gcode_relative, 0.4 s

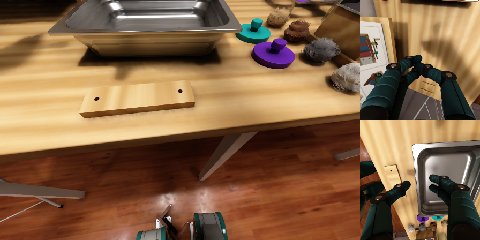R 438 105 1016, 4 0 -100, 100 -7 4, 38, tips 0 -28 145, 12 27 147, -12 27 147. L 518 323 1061, 35 4 -93, -93 -5 -35, 0, tips 0 -3 137, 12 -4 147, -12 10 143. Base. Head -6 57. Camera 178 -7 1024, 54 -5 -84, -10 -100 0

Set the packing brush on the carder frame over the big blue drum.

M100 (base) -33.9 0.1 0.0
